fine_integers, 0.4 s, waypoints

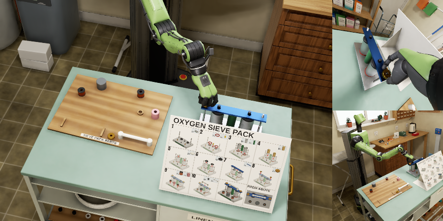R 711 -89 151, 0 0 -100, 99 17 0, 9, tips 0 30 124, 30 63 125, 7 45 70, -10 42 62. Base. Camera 1708 -687 1500, -58 25 -78, 35 94 4
71121,-8887,15063,-20276,-23952,19,884,10,3030,12424,3033,6299,12518,665,4529,6969,-995,4233,6243,0,0,0

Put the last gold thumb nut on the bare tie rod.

71140,-8914,15085,-20298,-23953,29,2087,1604,2174,12451,1545,7040,12535,665,4525,6886,-993,4231,6253,-3,0,-1
